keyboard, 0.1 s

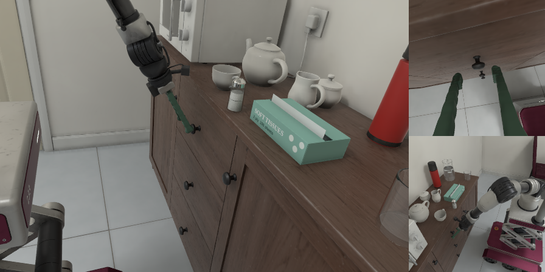R -13 432 832, 46 87 19, 37 0 -93, 67. Camera 1117, 6 50 87, 99 -12 0

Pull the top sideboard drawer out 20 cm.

> d4 f6
